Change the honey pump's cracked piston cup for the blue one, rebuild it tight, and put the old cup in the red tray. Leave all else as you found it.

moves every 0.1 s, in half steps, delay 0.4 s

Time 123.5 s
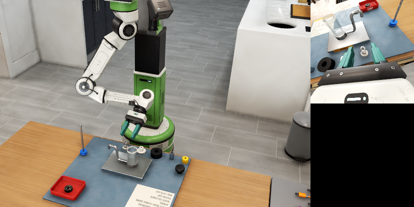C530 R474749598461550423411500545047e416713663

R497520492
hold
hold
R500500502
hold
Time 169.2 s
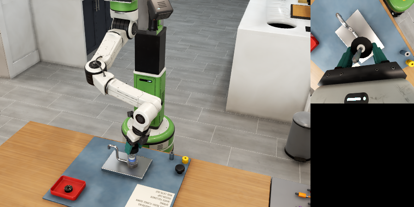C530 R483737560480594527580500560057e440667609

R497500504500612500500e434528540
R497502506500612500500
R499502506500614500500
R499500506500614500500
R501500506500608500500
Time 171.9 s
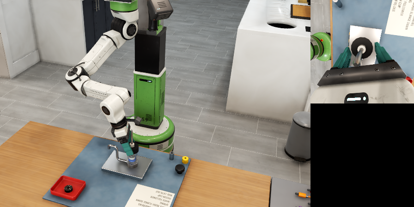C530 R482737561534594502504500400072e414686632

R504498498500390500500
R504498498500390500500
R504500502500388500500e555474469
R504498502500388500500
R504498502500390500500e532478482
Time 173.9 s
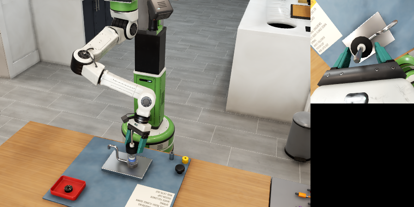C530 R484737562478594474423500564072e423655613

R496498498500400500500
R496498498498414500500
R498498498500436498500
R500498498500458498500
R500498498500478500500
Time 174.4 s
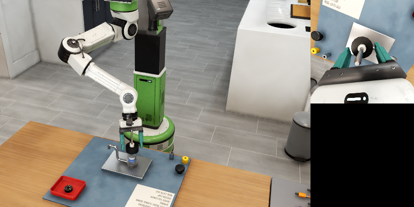C530 R482737562510594468405500469072e411643620

hold
hold
R500500502500500500500
hold
R500500500500500500460
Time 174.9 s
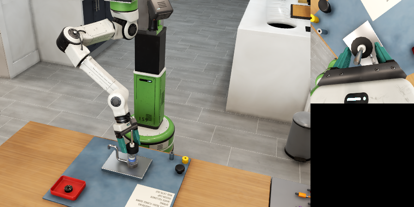C530 R482737562525594477433500426072e412633620

R500500500500500500460
R500498500500500500460
hold
R500498500500500500460
R500500500500500500460
R502500502500500500490
R502500502500500500490
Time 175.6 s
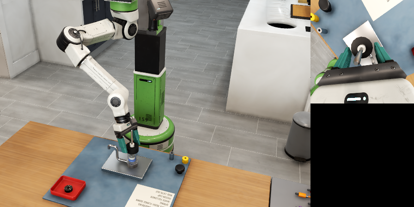C530 R482737562525594477433500426065e412633620

R502500502500510500490
R502500504500526500500
R502502504500550500500
R504502503500574500500
R506502503500596500500
R506502503500610500500
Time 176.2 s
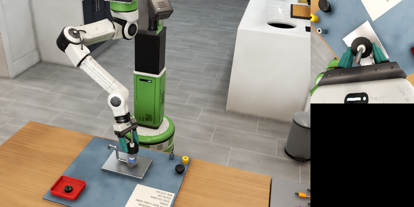C530 R482737562525594476431500428057e412633620

R506502501500616500500e543550473
R506502501500618500500
R506502499500618500500
R506502499500618500500e565542470
R504502498500618500500
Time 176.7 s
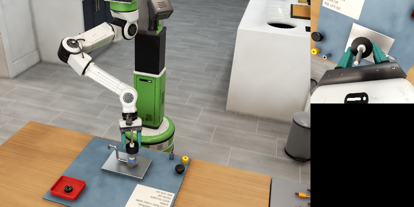C530 R482737562503594466401500490057e412647620

R504502498500618500500e562534478
R502502498500618500500
R502502498500618500500e549530488
R500502498500620500500
R500502498500618500500e532524496
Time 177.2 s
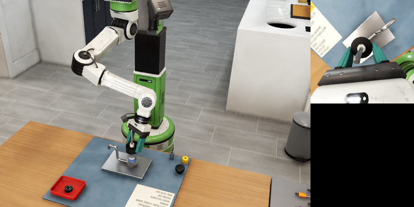C530 R484737562472594481443500582057e427658612

R498502498500618500500
R498502498500618500500e507518505
R496502500500618500500
R496502500500618500500e476518515
R496502502500618500500
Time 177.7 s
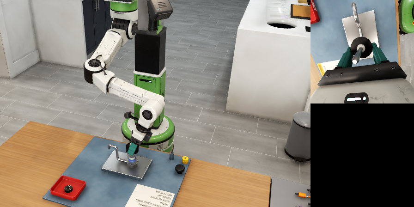C530 R484737560470594515545500589057e440665609

R496502502500618500500
R497502504500618500500e436530538
R497502504500618500500
R497502506500618500500
R499502506500618500500e433548565
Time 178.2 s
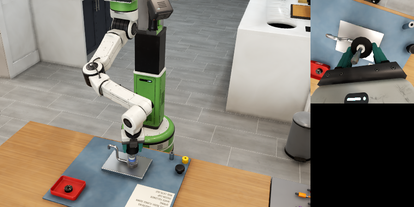C530 R483737560499594534600500503057e437670611

R499502508500612498500
R501502508500602498500
R501502506500584498500e474544552
R503502506500560498500
R502500504498534498500
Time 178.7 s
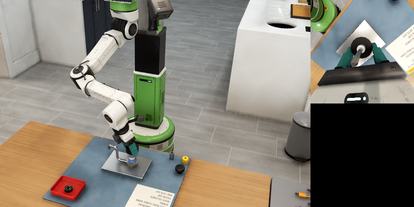C530 R482738560528594517551501414057e420680624

R502500504498514500500
hold
hold
R500500500500500500500
hold
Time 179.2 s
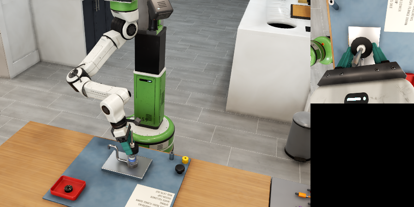C530 R481738561534594496487500401057e414690635

hold
hold
R500500500500500500515
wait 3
R500498502
hold
R500498500500498500500
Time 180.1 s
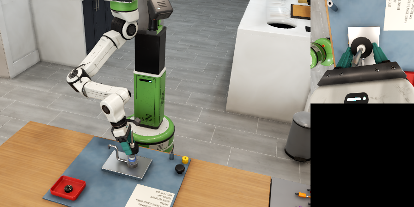C530 R481738561534594495484501401064e414690635

R500500500498484500500
R502500500498468500500
R502502500500442500500
R500500498500418500500
R502498496500400500500e535446439
R503498496500390500500
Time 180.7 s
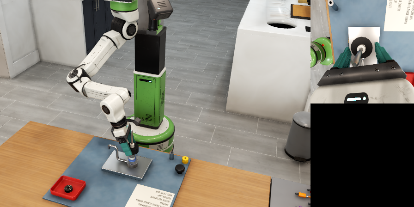C530 R481738561534594496489500401072e414690635

R503498496500386500500
R504498498500384500500e568456443
R504498500500382500500
R504500500500382500500
R504500500500384500500e551472470
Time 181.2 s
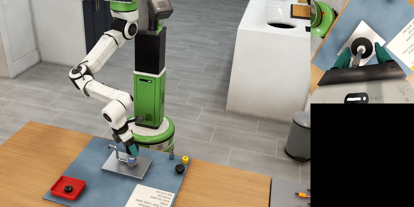C530 R482738560527594520560500420072e421679622

R504498502500384500500
R504498502500384500500e524478485
R504500503500384500500
R502500504500384500500e494480497
R502500504500384500500
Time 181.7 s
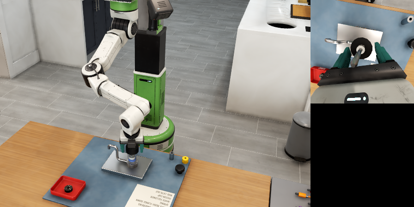C530 R483738560492594533597500524072e439669610

R502498504500384500500e470476504
R501500506500384500500
R499500506500384500500e451470512
R499500506500384500500
R498498504500384500500
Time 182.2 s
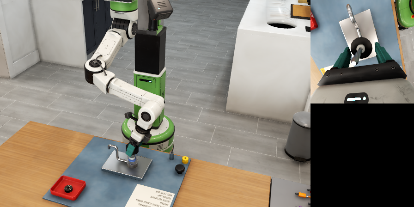C530 R484738561468594513537500593072e439665609

R497500504502384500500e435462526
R494498503502384500500
R494500503500384500500
R496500500500384498500e442456533
R496500500500386498500
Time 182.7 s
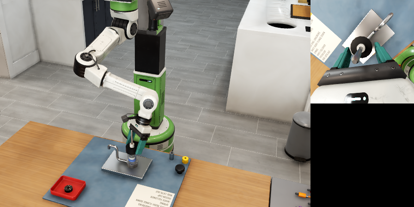C530 R484738562474594478436500577072e426658612

R496498498500392500500
R496498498500404500500
R498496496500426498500
R500498498500448498500
R500498500500472500500
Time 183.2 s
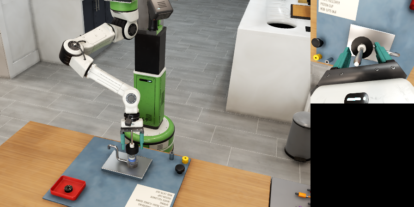C530 R483738562506594467402500482072e411646620

hold
R500500500500498500500
R500500500
hold
R500498500500500500460
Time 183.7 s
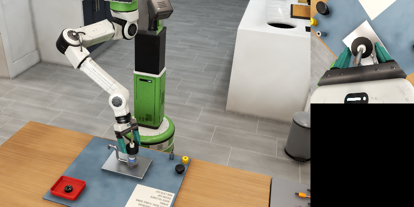C530 R482738562524594476429500430072e411635620

R500500500500500500460
R500500500500500500460
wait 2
R500498500500500500460
R502498502500500500490e504494498
R502498502500500500490
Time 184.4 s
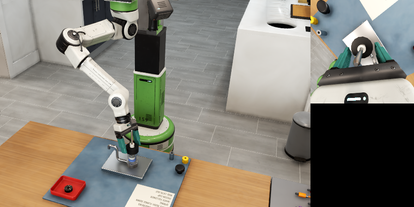C530 R482738562524594476429500429067e411635620

R502498502500506500490
R502500502500520500500
R502500504500542500500
R504500503502566500500
R506500503502588500500
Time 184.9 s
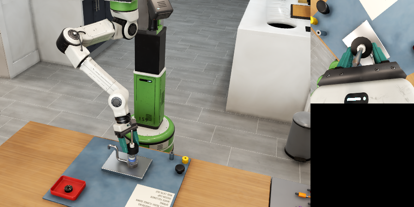C530 R482738562524594476429500430057e411634620

R506500503500602500500
R508500501500610500500e539548475
R506500501500614500500
R506500499500614500500
R506500499500614500500
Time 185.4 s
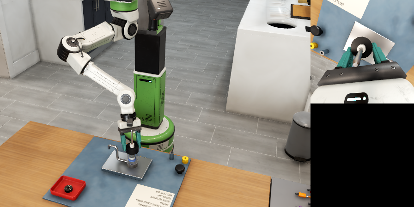C530 R482738562508594467403500477057e410644621

R506500497500612500500e565534472
R504500498500608500500
R502500498500598500500
R502500500500578500500
R502500500500558500500e525510493
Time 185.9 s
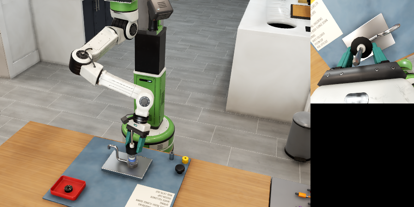C530 R484738562476594476430500571057e423656614

R500500500500542500500
R500500502500532500500
R500500502500526500500
R500500502500526500500
R500500502500526500500
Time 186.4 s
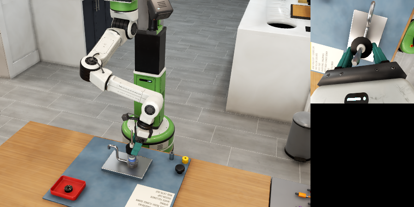C530 R484738561466594498495500600057e434663610

R500500502500526500500
R500500502500526500500
R500500502500526500500
R500500502500528500500
R500500502500528500500
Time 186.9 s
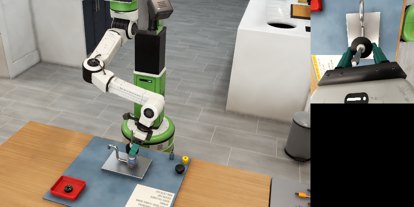C530 R484738561467594506519500598057e437664609

R500498502500494500500
R498498502500484500500
hold
hold
hold
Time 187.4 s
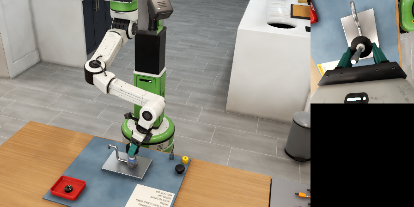C530 R484738560469594513538500593056e439666609

R497498504500506502500
R495498505500510502500
R495498505500510502500
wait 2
R500498502500500500500
hold
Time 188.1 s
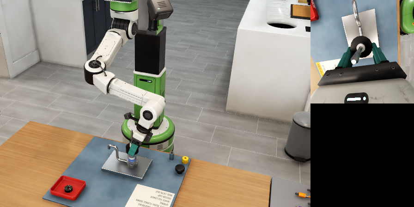C530 R484738560468594511534500594055e439666609

hold
hold
R500498500
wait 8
R500500500500500500514
hold
hold
hold
hold
hold
